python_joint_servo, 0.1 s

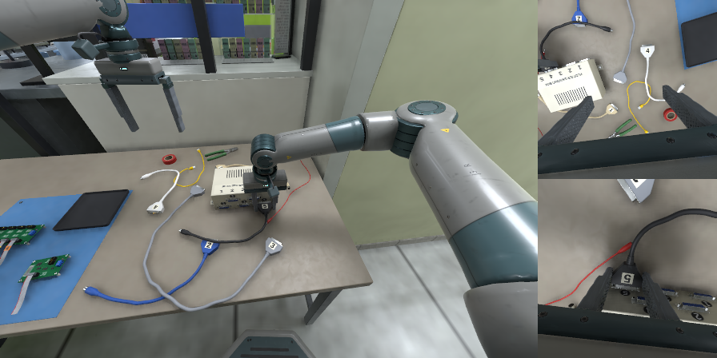R joints 96 14 -104 106 -94 76 -95, 546 23 826, 11 2 -99, -14 99 0, 53. L joints 125 45 -110 87 114 -98 39, 617 336 1099, 0 0 -100, 0 100 0, 128. Torso joints 610. Base. Camera 135 2 1341, 74 1 -68, 2 -100 0
right.servo_j([1.671, 0.239, -1.808, 1.852, -1.649, 1.327, -1.662])
right.gripper.move(0.053)
left.servo_j([2.183, 0.793, -1.912, 1.525, 1.984, -1.702, 0.687])
left.gripper.move(0.128)
torso.move(0.610)
base.move(0.000, 0.000, 0.000)

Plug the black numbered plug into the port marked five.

right.servo_j([1.673, 0.239, -1.811, 1.842, -1.684, 1.316, -1.662])
right.gripper.move(0.043)
left.servo_j([2.180, 0.791, -1.912, 1.520, 1.983, -1.701, 0.684])
